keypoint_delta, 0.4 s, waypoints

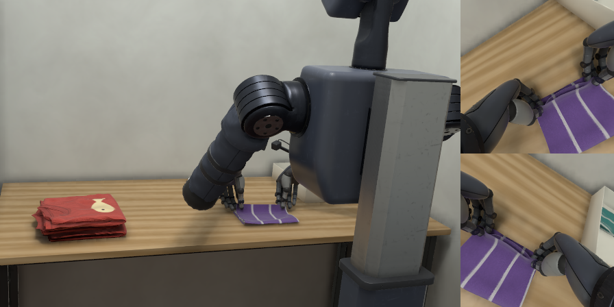R 212 583 1692, -8 91 -40, -31 36 88, 0, tips 15 43 125, 21 56 126, 4 55 125, -13 47 122, -27 50 109. L 76 583 1651, 30 92 -27, 26 -35 -90, 0, tips 15 -43 123, 21 -56 126, 4 -57 124, -12 -53 121, -28 -55 109. Base. Camera 610, 2 24 97, 100 -7 0

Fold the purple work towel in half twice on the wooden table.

R501502501499500501499500501t501515494i499490497m499497499r500500500l500500500 L500502501499501500499501500t501493497i499507498m500500500l500501500 B500500500
